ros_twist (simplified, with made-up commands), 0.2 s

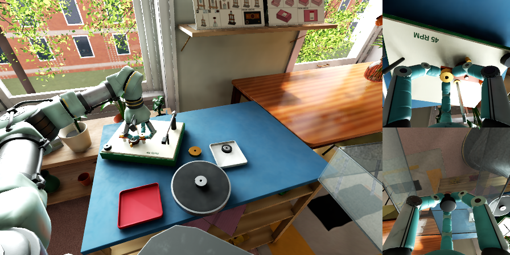R 398 -333 302, 0 0 -100, 0 100 0, 15, tips 0 -13 144, 14 10 144, -13 10 145. L 496 426 80, 0 0 -100, -86 50 0, 26, tips 0 21 132, 18 -10 132, -18 -11 133. Base. Head 24 38. Camera 105 35 535, 72 32 -62, 41 -91 0

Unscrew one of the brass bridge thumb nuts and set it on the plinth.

right_twist: {linear: {x: 0.000, y: 0.000, z: 0.000}, angular: {x: 0.00, y: 0.00, z: 0.00}}
right_gripper: {position: 0.041}
right_thumb: {thumb_x: 0.000, thumb_y: 0.000, thumb_z: 0.000}
right_index: {index_x: 0.000, index_y: 0.000, index_z: 0.000}
right_middle: {middle_x: 0.000, middle_y: 0.000, middle_z: 0.000}
left_twist: {linear: {x: -0.004, y: 0.002, z: 0.001}, angular: {x: 0.03, y: 0.02, z: -2.05}}
left_gripper: {position: 0.027}
left_thumb: {thumb_x: 0.000, thumb_y: 0.000, thumb_z: 0.000}
left_index: {index_x: 0.000, index_y: 0.000, index_z: 0.000}
left_middle: {middle_x: 0.000, middle_y: 0.000, middle_z: 0.000}
cmd_vel: {linear: {x: 0.000, y: 0.000}, angular: {z: 0.00}}
head: {pan: 0.00, tilt: 0.00}
